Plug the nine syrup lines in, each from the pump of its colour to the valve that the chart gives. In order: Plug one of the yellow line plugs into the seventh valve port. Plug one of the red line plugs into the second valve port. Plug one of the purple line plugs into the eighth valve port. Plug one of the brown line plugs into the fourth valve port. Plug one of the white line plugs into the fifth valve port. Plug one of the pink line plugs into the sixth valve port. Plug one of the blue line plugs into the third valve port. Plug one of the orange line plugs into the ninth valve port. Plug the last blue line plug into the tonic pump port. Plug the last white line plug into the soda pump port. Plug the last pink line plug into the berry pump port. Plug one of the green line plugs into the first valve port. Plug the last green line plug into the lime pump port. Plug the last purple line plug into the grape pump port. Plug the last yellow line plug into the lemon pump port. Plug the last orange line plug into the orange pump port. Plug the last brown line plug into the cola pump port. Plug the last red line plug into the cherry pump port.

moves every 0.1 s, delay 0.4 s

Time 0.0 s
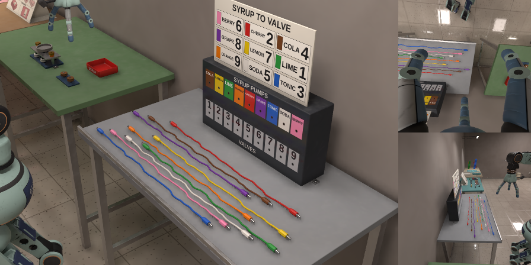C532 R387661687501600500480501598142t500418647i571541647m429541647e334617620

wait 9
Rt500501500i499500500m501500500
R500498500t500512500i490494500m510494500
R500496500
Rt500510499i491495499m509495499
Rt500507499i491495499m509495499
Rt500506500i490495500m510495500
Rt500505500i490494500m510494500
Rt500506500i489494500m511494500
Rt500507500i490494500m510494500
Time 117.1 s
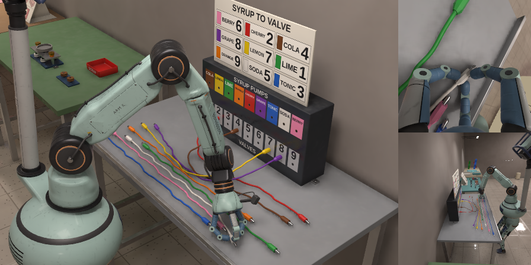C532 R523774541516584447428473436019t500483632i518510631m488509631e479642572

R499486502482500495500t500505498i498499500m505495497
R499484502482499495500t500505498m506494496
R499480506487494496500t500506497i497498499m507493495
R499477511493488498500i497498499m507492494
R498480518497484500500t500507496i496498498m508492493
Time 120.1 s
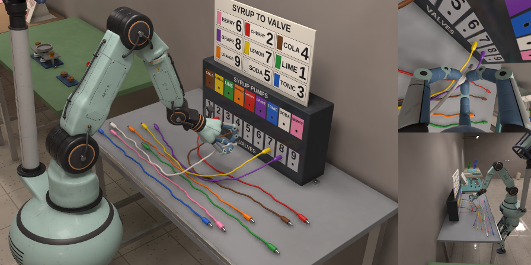C532 R527745633572565525559461430012t500484632i511506631m488508633e452626594

R503521527500491502500
R503523520
R506519513t500509494i501500502m509489490
R508512509t500508494m508490491
R509508507t500507495i502501502
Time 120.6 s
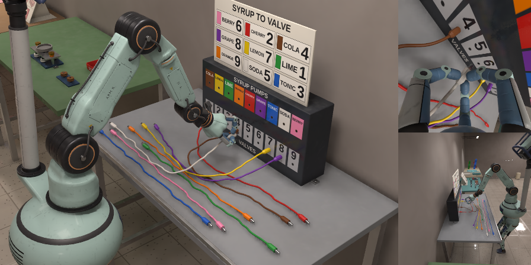C532 R528751652560568542578463449012t500484632i511506631m488508633e458632599

R508504506t500508494
R507502505i501500500
R505500504
R504500504
R503500503
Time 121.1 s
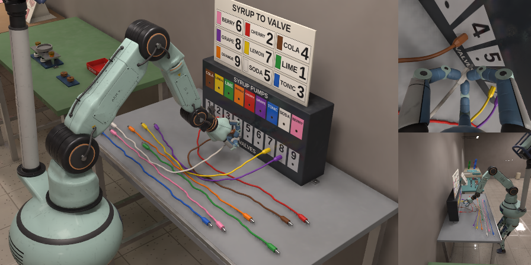C532 R532758657560568543578463449014t500484632i512506632m488508633e463639603

hold
hold
hold
R503501500499501501500
R505501501498501502500
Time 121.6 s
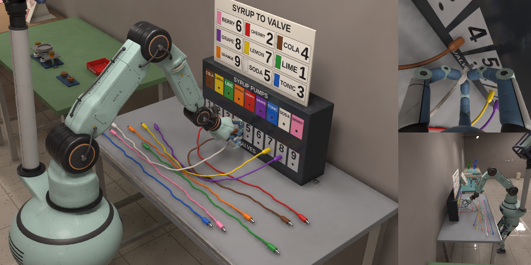C532 R534758659560568543578463449014t500484632i513506632m488508632e463640604

R506502501498502502500
R506502501499502502500
R505501502
R504501501
R503501501499500500500
R503501502
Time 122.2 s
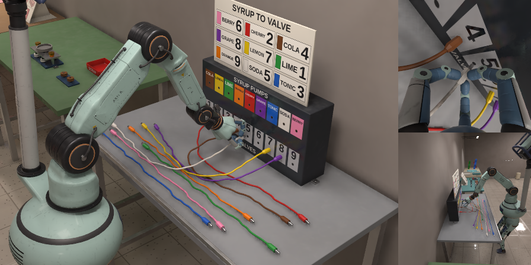C532 R536759659559570540578464448014t500484632i513506632m488508632e464641604

R503500502
R503500502
Ri499500501
Rm509489491
Rt500510494i498500500m510488490
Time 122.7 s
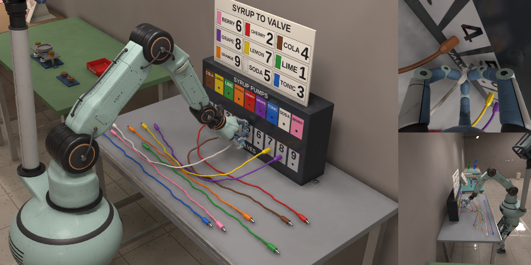C532 R539759660559571539578464448014t500484632i513506631m488508632e465642605

Rt500510493i496499499m511488489
Rm511487488
R502500502501500499500m510487489
R503500503503500497500t500510494
R503500503504500494500
R504499502506500491500
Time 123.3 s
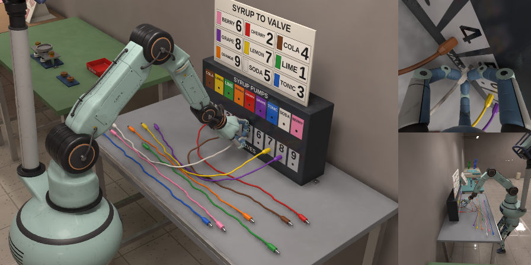C532 R539759660559571539578464448014t500484632i513506632m488508632e465642605

R504499502506500491500
R503499502506500491500i499499500
R503499502504500494500
Ri497498496m510488490
R503499502501500499500t500510494i493496493m511489490
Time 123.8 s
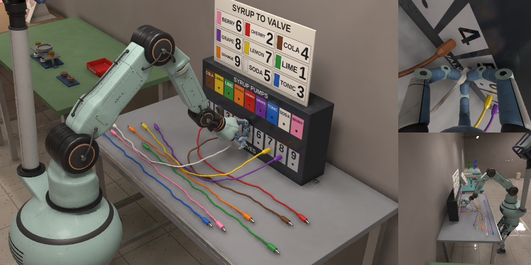C532 R540759661565562544574461446013t500484632i511506631m487507632e466644606

Ri497499497m510488490
hold
Rt500508495i500500501m509492492
R501500500t500503499m503497498
R499501499500500500500t500499500i501500500m499500500
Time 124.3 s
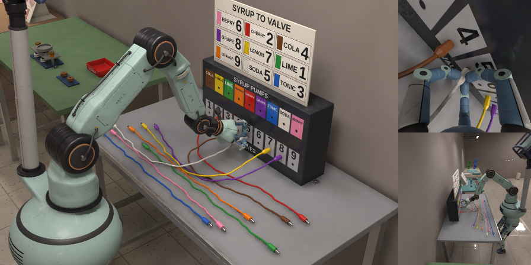C532 R540758661568556546572458444010t500483632i508504628m487507632e467646607

R499502498t500496500i503502500m497501500
R500502499500500499500t500494500i505503500m495502500
R500502499504499494500t500493501i509505503m492503500
R499502500508498489500t500496500i509506504m495503500
R499504500510498486500t500499500
R499504500510497485500t500501500
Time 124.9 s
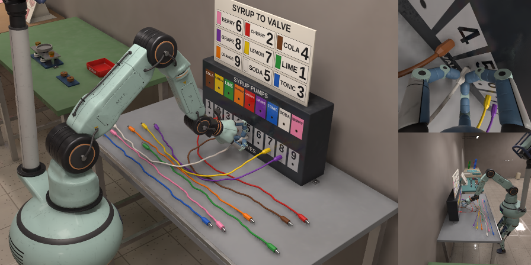C532 R540759661569556546572458444017t500480632i510505628m485508632e467646607

R499503499510497486500i502501501
R499503498510498487500
R500502499507498491500i501500501
hold
hold
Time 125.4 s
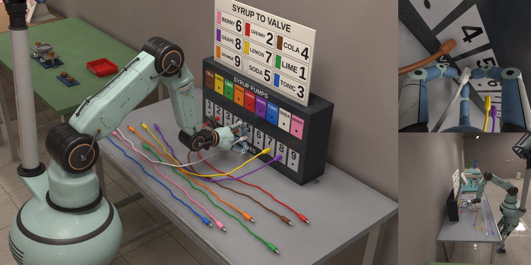C532 R539760661576530557564452440029t500477633i519511632m480511632e474657610

hold
R499499500t500505500i496498500m504498500
hold
R500499501t500505500i496498500m504498500
Rt500504500i496498500m504497500
Rt500504500i496498500m504497500
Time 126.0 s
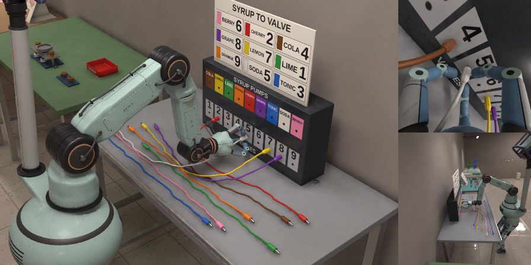C532 R539760661577521560561451438030t500477633i520511633m480511632e476662611

Rt500504500i496497500m504498500
Rt500504500i496497500m504498500
Rt500499500i500500499m502499500
R501500501t500503497i494497496m505497496
R503500502t500508494i489494492m510494492
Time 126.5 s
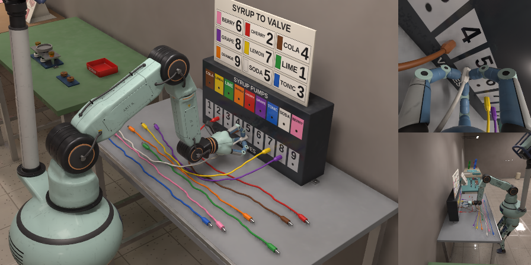C532 R539759661577521560561451438015t500485633i514508633m486508633e476662611

R503500502
R503501502
R504501503t500508495i488493492m511494493
R505501504t500509494i487492491m512494491
R506501504m513493491
R506502505
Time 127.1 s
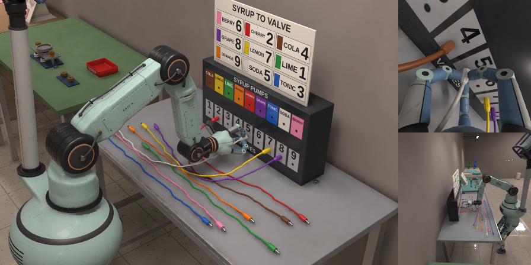C532 R539759662577520560561451438012t500486632i513507632m488506632e476662611

R507502505m512494492
R507502506
hold
hold
hold
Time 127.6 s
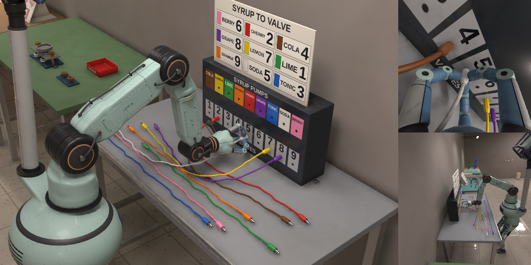C532 R540759662577520560561451438011t500486631i512507631m489506631e476662611

R502502501t500505497i493496496m507497496
R500502500t500499500i499500500m501500500
Rt500498500i502501500m498501500
R500500500t500496500i503502500m496502500
R499496499t500493501i506504500m493504500
R497491497t500493501i506503501m493504501
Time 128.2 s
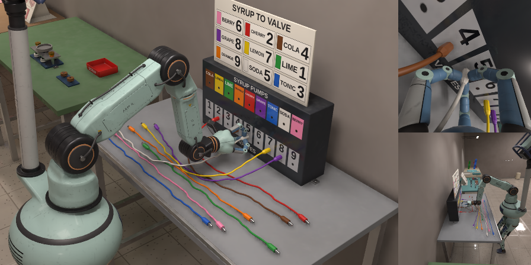C532 R541759663577520560561451438012t500486631i513508631m489506631e476662611

R493486495i504502501
R490480492t500498500
R485477488
R482477483499499501500
R486483474497494503500
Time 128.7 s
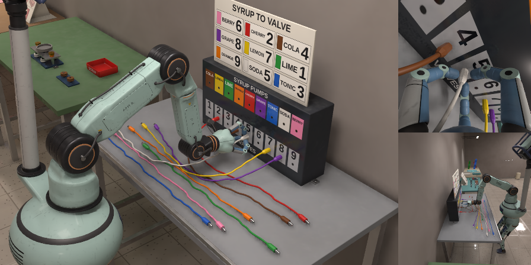C532 R540757662577521560561451438027t500478632i519511632m482511632e475658610

R492488465495488506500
R496493460493486507500
R496496459492485507500
R496498460492485507500
R496499460491485507500
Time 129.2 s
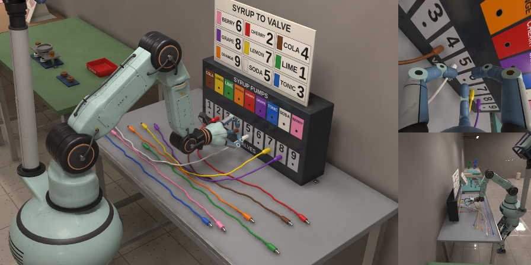C532 R532746652573525564566451443030t500477632i519511632m480511632e471644599

R496500459491484507500
R496500458491484506500
R496500458490485505500
R496500460490485504500
R496502459489484504500
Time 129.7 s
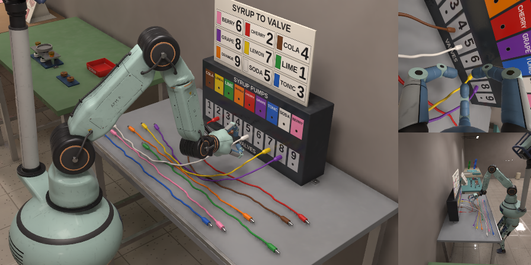C532 R529744631549543576584454471030t500477632i519511632m480511632e471634577

R496504461489485504500
R496505460489485503500
R496505460489485503500
R496506461489485502500
R496507460488485501500
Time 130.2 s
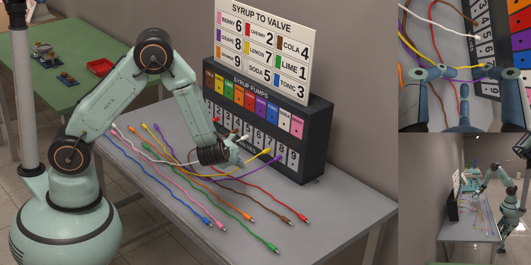C532 R525745609523560577591459504030t500477632i519511632m480511632e470631563

R495507460488485501500
R495506462489485501500
R495506461488484500500
R496507461488485499500
R495507461489485498500
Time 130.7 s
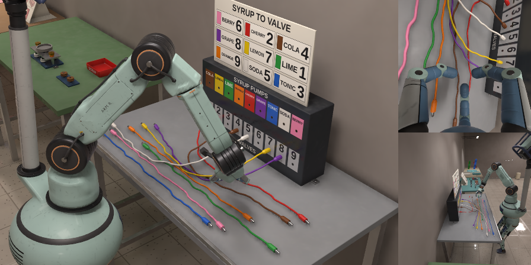C532 R521749587501574567587466536030t500477632i519511632m480511632e471632556

R494507462489485497500
R495508464489485497500
R496511467489485497500
R497518475491488497500
R498522484494492498500
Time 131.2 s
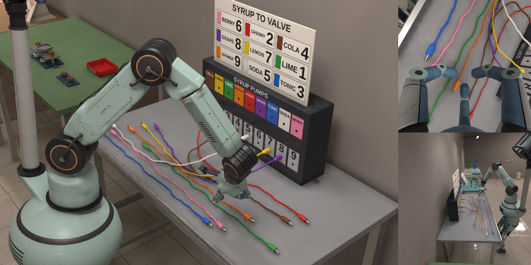C532 R518752566487586549572474564030t500477632i519511632m480511632e471633551

R499521491
R500516496
R500512499
R500509500
R500505500
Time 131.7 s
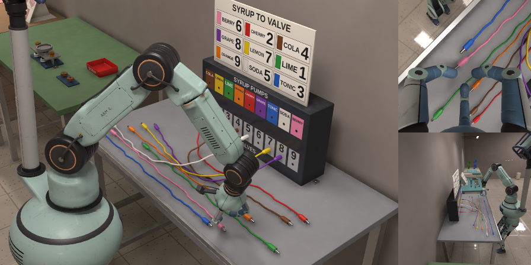C532 R516761552482593534555481581030t500477632i519511632m480511632e474637548

hold
hold
R503498501503507501500
R505495503506514502500
R506494504508516503500
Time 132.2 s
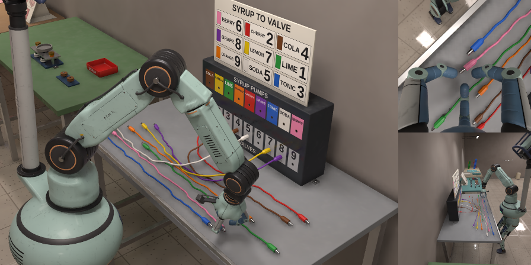C532 R516766552482593533555481581030t500477632i519511632m480511632e476639548

R506494504508517502500
R505494504508517502500
R505494505508517501500
R506495505508517501500
R507495505508517500500
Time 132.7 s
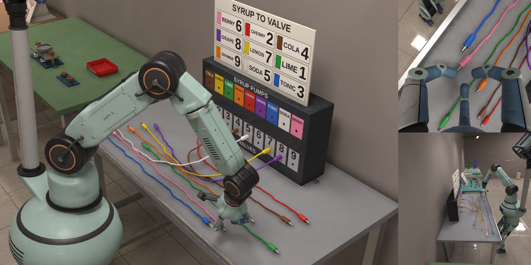C532 R518764553487589544570477567030t500477632i519511632m480511632e476639545

R506495506507517499500
R506495506507517499500
R507496506507517499500
R508497507506517499500
R508498508505518498500
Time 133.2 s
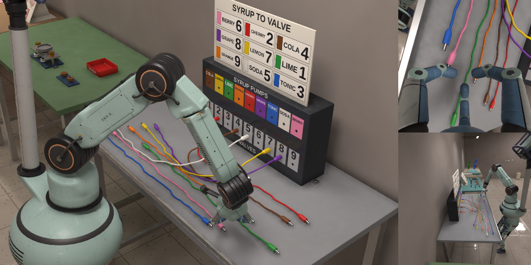C532 R522761557502582558588471537030t500477632i519511632m480511632e475638542

R508499509505518498500
R508499509504518498500
R509499510504518498500
R510499511503518498500
R510500511502518498500
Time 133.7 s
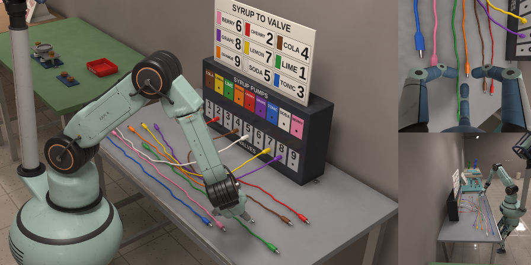C532 R527759561524575562594467503030t500477632i519511632m480511632e473636542

R510500512502519498500
R511500512502519498500
R511500512501518499500
R511500513500518500500
R511500514499519501500
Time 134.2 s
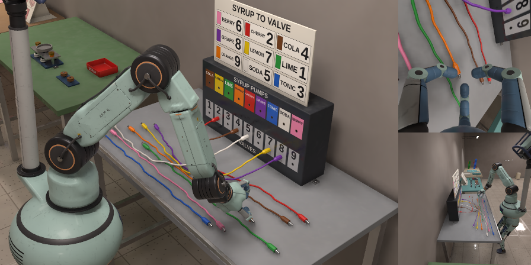C532 R533758566546570554589464470030t500477632i519511632m480511632e472634548

R511499514499519501500
R509499513499519501500
R508499512499519502500
R504500511499518503500
R500500508499518504500
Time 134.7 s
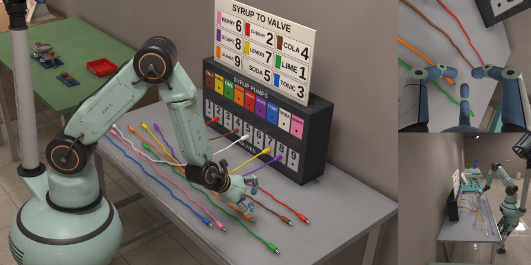C532 R539758573562570535573464442030t500477632i519511632m480511632e471632560

R495499504500519505500
R492499501500518505500
R488500498500518506500
R485500495500518506500
R482499492500518506500
